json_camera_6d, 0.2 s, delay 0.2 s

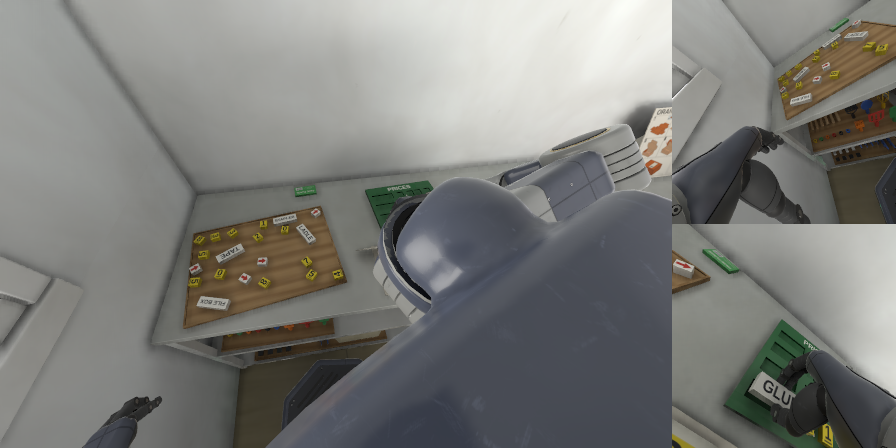R 237 -13 838, 0 62 79, -20 -77 60, 24, tips 15 28 123, 24 68 125, 7 68 125, -10 43 56, -22 42 51. L -326 386 399, 0 61 79, 46 70 -54, 96, tips 15 12 123, 21 -106 124, 4 -106 125, -13 -107 122, -28 -104 102. Base. Head -47 52. Camera 705, 0 -61 -79
{"right": {"position": [0.237, -0.013, 0.838], "rotation": [-0.980, 0.156, -0.123, -0.199, -0.772, 0.604], "gripper": 0.024, "thumb": [0.015, 0.028, 0.123], "index": [0.024, 0.068, 0.125], "middle": [0.007, 0.068, 0.125], "ring": [-0.010, 0.043, 0.056], "little": [-0.022, 0.042, 0.051]}, "left": {"position": [-0.326, 0.386, 0.399], "rotation": [0.887, -0.364, 0.285, 0.462, 0.700, -0.545], "gripper": 0.096, "thumb": [0.015, 0.012, 0.123], "index": [0.021, -0.106, 0.124], "middle": [0.004, -0.106, 0.125], "ring": [-0.013, -0.107, 0.122], "little": [-0.028, -0.104, 0.102]}, "base": [0.000, 0.000, 0.000], "head": [-0.815, 0.908]}

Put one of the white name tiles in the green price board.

{"right": {"position": [0.238, -0.008, 0.847], "rotation": [-0.980, 0.156, -0.122, -0.198, -0.773, 0.603], "gripper": 0.009, "thumb": [0.017, 0.049, 0.116], "index": [0.022, 0.057, 0.122], "middle": [0.006, 0.058, 0.122], "ring": [-0.010, 0.043, 0.056], "little": [-0.021, 0.041, 0.051]}, "left": {"position": [-0.326, 0.386, 0.399], "rotation": [0.887, -0.365, 0.284, 0.462, 0.699, -0.545], "gripper": 0.096, "thumb": [0.015, 0.012, 0.123], "index": [0.021, -0.106, 0.124], "middle": [0.004, -0.106, 0.125], "ring": [-0.013, -0.107, 0.122], "little": [-0.028, -0.104, 0.102]}, "base": [0.000, 0.000, 0.000], "head": [-0.814, 0.907]}
